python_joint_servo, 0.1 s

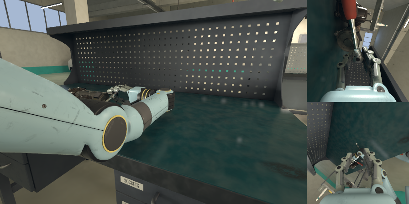R joints 109 -11 30 23 -107 -108, 700 -24 371, 28 40 -87, -69 -55 -47, 34. L joints 59 -1 41 -90 -91 6, 659 464 74, 0 100 0, -12 0 99, 23. Torso joints 274. Head 26 16. Camera 166 41 214, 87 42 -27, 44 -90 0
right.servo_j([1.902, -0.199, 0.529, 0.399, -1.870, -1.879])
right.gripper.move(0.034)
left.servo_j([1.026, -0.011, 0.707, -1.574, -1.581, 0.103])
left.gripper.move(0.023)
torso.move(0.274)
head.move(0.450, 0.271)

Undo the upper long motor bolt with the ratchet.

left.servo_j([1.026, -0.009, 0.707, -1.573, -1.579, 0.160])
left.gripper.move(0.035)
